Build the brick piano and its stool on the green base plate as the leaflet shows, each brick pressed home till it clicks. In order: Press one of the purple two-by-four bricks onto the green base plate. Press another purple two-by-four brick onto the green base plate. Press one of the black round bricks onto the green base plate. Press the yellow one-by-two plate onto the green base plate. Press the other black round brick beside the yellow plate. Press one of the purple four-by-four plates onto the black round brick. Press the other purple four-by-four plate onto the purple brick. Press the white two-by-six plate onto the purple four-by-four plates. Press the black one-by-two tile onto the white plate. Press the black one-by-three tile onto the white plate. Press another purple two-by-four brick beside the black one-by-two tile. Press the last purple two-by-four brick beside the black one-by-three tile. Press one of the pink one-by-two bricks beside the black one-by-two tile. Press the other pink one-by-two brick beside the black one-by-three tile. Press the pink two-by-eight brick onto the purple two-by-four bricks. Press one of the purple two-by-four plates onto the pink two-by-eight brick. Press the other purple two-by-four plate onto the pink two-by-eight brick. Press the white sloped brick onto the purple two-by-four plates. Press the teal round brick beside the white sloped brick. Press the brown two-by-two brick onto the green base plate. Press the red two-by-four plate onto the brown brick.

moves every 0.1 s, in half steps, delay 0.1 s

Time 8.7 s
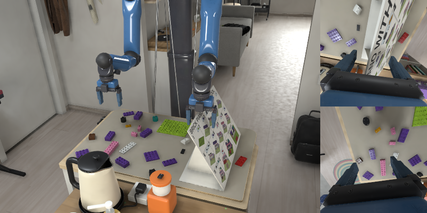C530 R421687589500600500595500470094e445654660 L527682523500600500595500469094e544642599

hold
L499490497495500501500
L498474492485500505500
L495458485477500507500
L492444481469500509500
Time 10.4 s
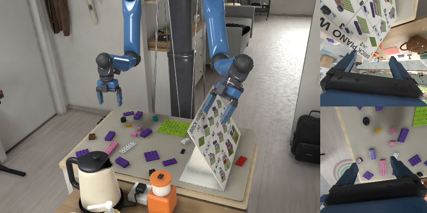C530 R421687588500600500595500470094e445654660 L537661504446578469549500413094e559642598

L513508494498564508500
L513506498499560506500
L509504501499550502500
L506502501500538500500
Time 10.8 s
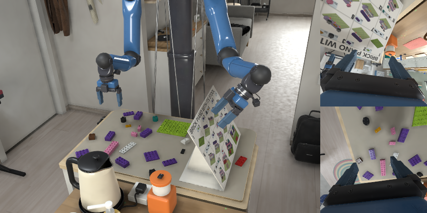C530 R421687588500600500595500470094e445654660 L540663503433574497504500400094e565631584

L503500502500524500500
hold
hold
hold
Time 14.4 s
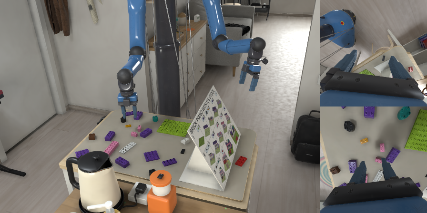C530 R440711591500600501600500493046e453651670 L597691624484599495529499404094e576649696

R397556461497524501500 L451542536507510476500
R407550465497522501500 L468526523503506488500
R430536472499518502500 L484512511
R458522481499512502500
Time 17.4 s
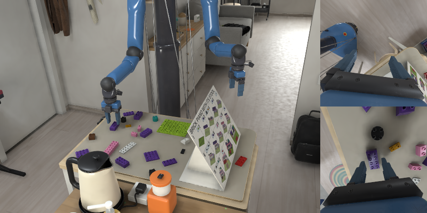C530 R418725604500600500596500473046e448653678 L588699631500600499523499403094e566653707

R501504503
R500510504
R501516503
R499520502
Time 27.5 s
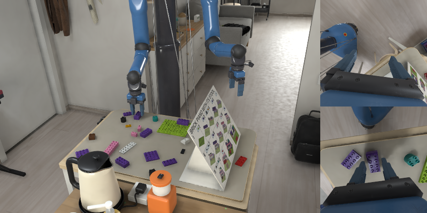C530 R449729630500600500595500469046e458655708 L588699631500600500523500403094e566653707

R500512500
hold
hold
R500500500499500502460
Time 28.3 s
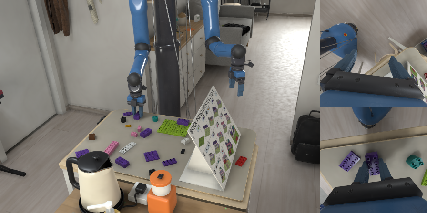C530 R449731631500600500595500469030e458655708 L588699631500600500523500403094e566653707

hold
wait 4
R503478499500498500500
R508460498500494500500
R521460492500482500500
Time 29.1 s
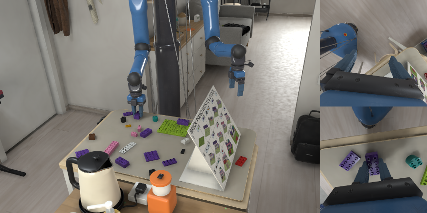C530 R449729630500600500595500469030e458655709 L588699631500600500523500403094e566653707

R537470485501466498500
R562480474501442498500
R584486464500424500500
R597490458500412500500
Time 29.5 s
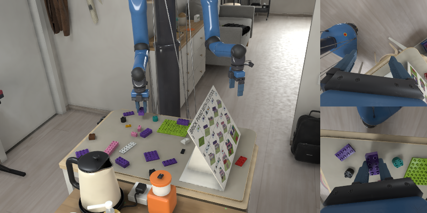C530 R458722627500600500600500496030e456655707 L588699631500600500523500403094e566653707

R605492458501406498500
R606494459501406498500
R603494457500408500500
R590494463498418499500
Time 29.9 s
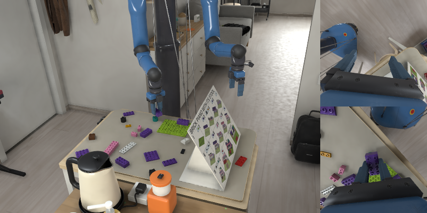C530 R480721618499600500580500560030e458656694 L588699631500600500523500403094e566653707

R571496471499434497500
R546506481501458498500
R526514488500476500500
R512512496
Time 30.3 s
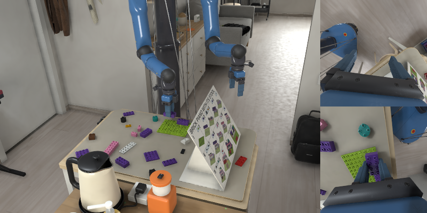C530 R496721611500600500541500591030e463654684 L588699631500600500523500403094e566653707

R503502499
hold
R499498502501500498500
R500500500
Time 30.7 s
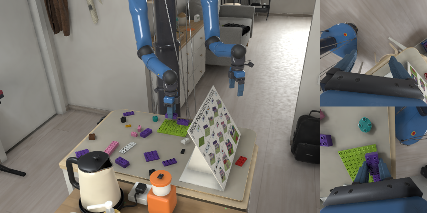C530 R497722611500600500537500593030e464654683 L588699631500600500523500403094e566653707

R500500500500500500500
hold
hold
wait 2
R500512500
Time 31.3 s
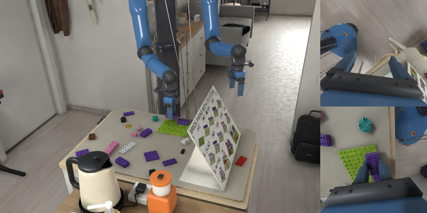C530 R497722611500600500537500593030e464654683 L588699631500600500523500403094e566653707

R501526498
R501526498
R503520499
R503514499
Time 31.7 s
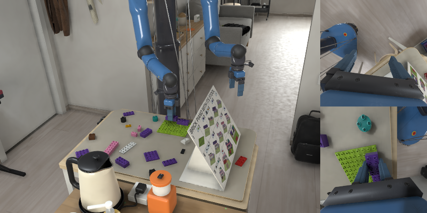C530 R497726611500600500537500593030e464654682 L588699631500600500523500403094e566653707

R500510500
R499516502
R500522500
R500526500
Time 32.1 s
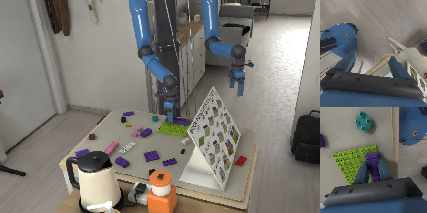C530 R498729611500600500537500593030e464654681 L588699631500600500523500403094e566653707

R500528500
R500526500
hold
hold
R499514502
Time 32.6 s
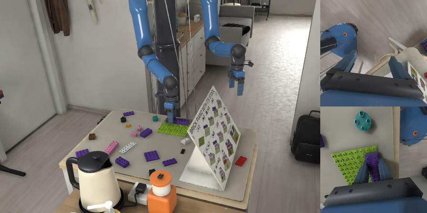C530 R498730611500600500537500593030e465654681 L588699631500600499523499403094e566653707

R499504502500500500510
R499500502500500500507
hold
hold
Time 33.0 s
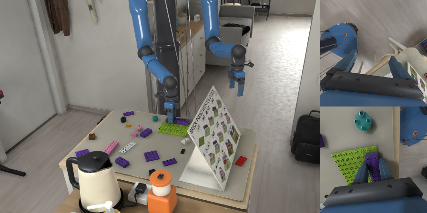C530 R498730610500600500537500593040e464654682 L588699630500600500523500403094e566653707

hold
hold
hold
hold
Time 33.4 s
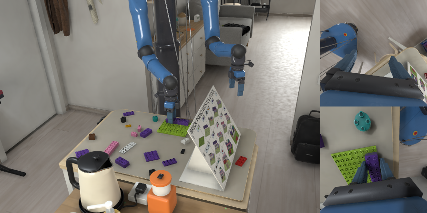C530 R498730611500600500537500593037e464654682 L588699631500600500523500403094e566653707

R500478500
R497458501500502500509
R487460502500510500500
R469472505500520500500
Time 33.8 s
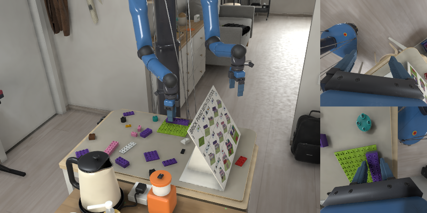C530 R497725611500600500537500593037e464654683 L588699630500600500523500403094e566653707

R441486509500540500500
R414498511500560500500
R394504513500574500500
R383504516500582500500
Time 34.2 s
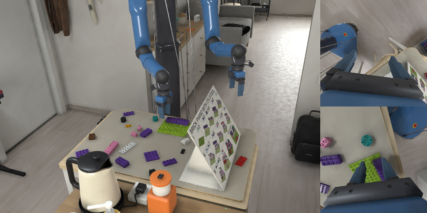C530 R485722612500600500563500578046e460655688 L588699631500600500523500403094e566653707

R380504517500586500500
R380504517502588501500
R379504516502586501500
R379504516501584503500
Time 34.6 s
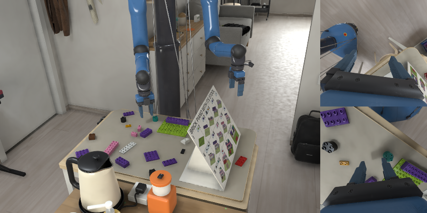C530 R459722616501600500597499525046e457656695 L588699631500600500523500403094e566653707

R386504515501580503500
R397504512499574502500
R422506509499556502500
R450508505501534503500
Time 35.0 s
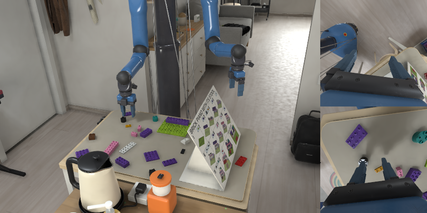C530 R435723619501600500594499465046e456656696 L588699631500600500523500403094e566653707

R476506502501516503500
hold
R500500500500500500500
hold
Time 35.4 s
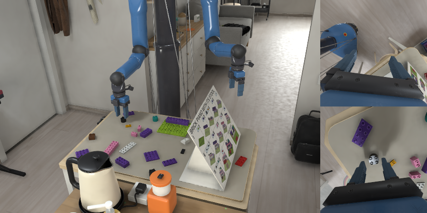C530 R428725620500600500587500450046e455656695 L588699631500600500523500403094e566653707

hold
R502510501500498500500
R503520502
R503526502
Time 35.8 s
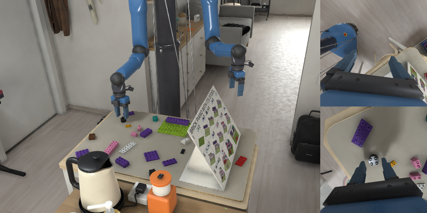C530 R428726620500600500587500451046e455656695 L588699631500600500523500403094e566653707

R502526501
R500518500
R500510500
R498504499
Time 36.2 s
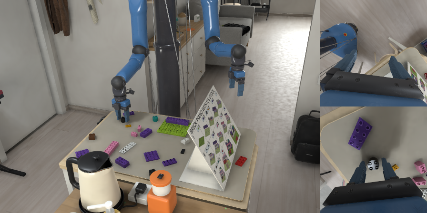C530 R429731620500600500587500451046e455656694 L588699631500600500523500403094e566653707

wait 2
R500500500500500500460
R500500500500500500460
R500498500500500500460
hold
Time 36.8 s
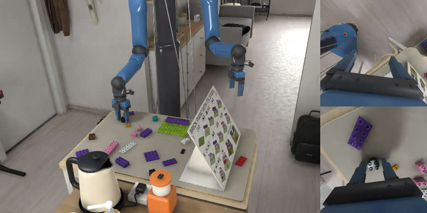C530 R428731620500600500587500451046e455656694 L588699631500600500523500403094e566653707

R502500501500498500460
hold
R500500500500500500500
hold
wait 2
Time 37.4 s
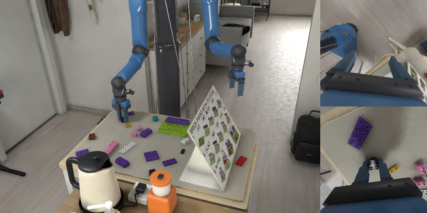C530 R428731620500600500587500451030e455656694 L588699631500600500523500403094e566653707

hold
R504478500
R511456497
R530460493500498500500
R554474488500496500500
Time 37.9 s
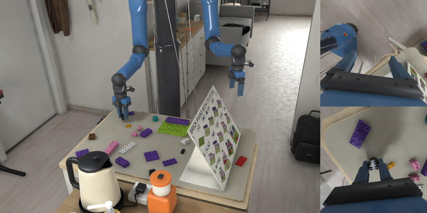C530 R430725620500600500587500451030e455656695 L588699631500600500523500403094e566653707

R585484479500494500500
R611490471500494500500
R623492467501492498500
R627492467501492498500
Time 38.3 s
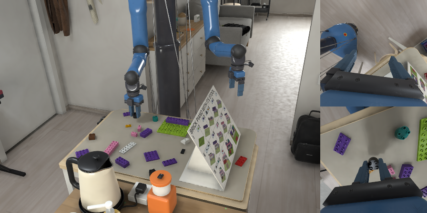C530 R450722615499600500589501455030e456656695 L588699631500600500523500403094e566653707

R630492466499492497500
R627492467499492497500
R614492470499492497500
R595496473501494498500
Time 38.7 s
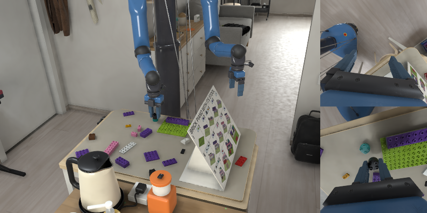C530 R478720607499600500592501461030e459655686 L588699631500600500523500403094e566653707

R567506482
R537512489498498499500
R514510497
R503504499
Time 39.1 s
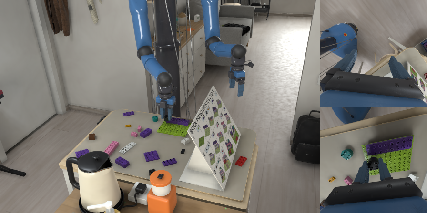C530 R491722604500600500593500463030e463654679 L588699630500600500523500403094e566653707

hold
hold
hold
hold
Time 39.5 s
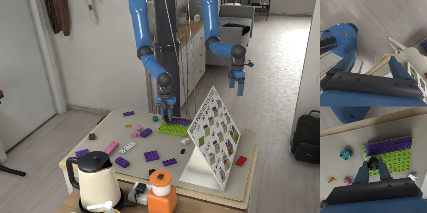C530 R491722604500600499593500463030e464653679 L588699631500600500523500403094e566653707

hold
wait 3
R500500500
R499504497
R499514497
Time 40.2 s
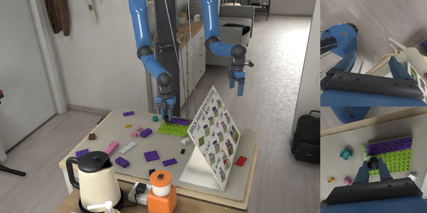C530 R491722604500600500593500463030e464653679 L588699631500600500523500403094e566653707

R500522500
R501522503
R501518503501500498500
R499514502
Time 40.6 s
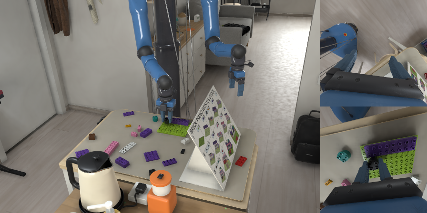C530 R491726604500600500593500463030e464653678 L588699631500600500523500403094e566653707

R500510500
R500512500
R500518500
R500520500
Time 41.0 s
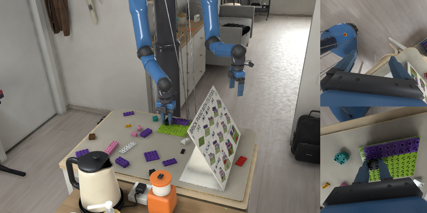C530 R491729604501600500593499463030e464653677 L588699631500600500523500403094e566653707

R500518500
R500520500
hold
hold
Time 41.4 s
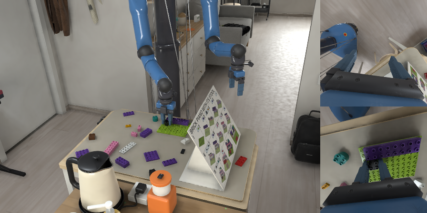C530 R491730604500600500593500463030e464653677 L588699631500600499523499403094e566653707

R500510500
R499502502500500500510
R500500500500500500507
hold
hold
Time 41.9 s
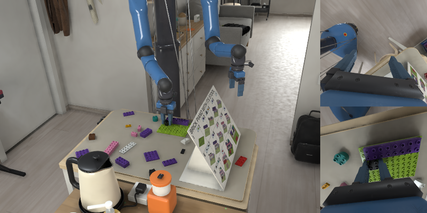C530 R491730604500600500593500463030e464653677 L588699630500600500523500403094e566653707

hold
hold
hold
hold
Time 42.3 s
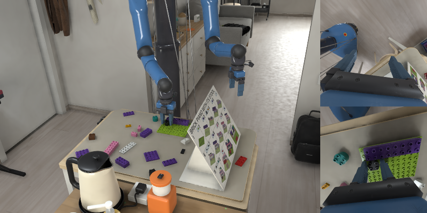C530 R491730604500600500593500463037e464653677 L588699631500600500523500403094e566653707

R499478502
R497458501500502500493
R486460501500508500500
R470474503500516500500
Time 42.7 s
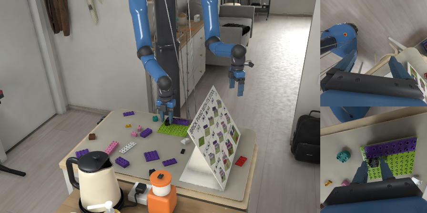C530 R490725604500600500593500463037e464653678 L588699630500600500523500403094e566653707

R445488502500532500500
R420500501500546500500
R400506503500556500500
R387506505500562500500
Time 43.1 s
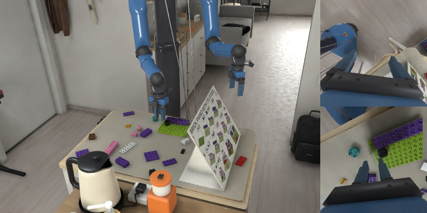C530 R479722604501600500582499443030e460654682 L588699631500600500523500403094e566653707

R382504506499566502500
R383506504501566503500
R390506504501562503500
R401508501499556502500
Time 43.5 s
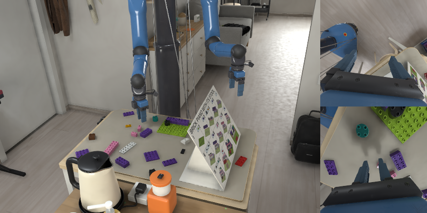C530 R454723605501600500545500411030e456655685 L588699631500600500523500403094e566653707

R427508501500542500500
R455504501502526501500
R478502501501512503500
R493500500
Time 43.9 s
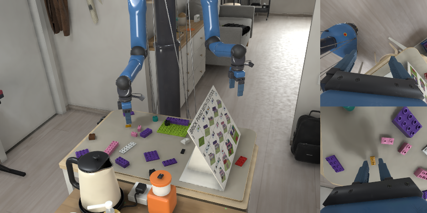C530 R437725606501600500514500401030e453655683 L588699631500600500523500403094e566653707

hold
hold
hold
R501504503500502500500
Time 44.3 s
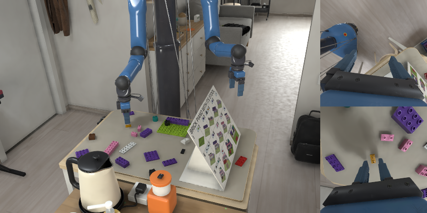C530 R436725606500600500513500401030e453655683 L588699631500600500523500403094e566653707

R500508504500504500500
R501518503500504500500
R502524501
R502526501
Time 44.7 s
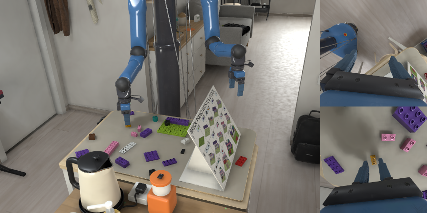C530 R436728607500600500510500401030e453655683 L588699631500600500523500403094e566653707

R500524500
R498516499
R500508500
R500502500
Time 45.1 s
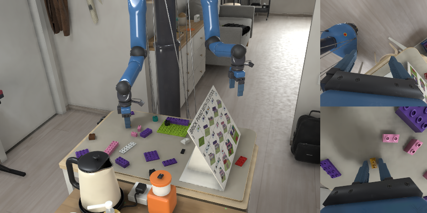C530 R436732606500600500510500401030e453654682 L588699631500600500523500403094e566653707

hold
R500500500500500500470
R500500500
hold
hold
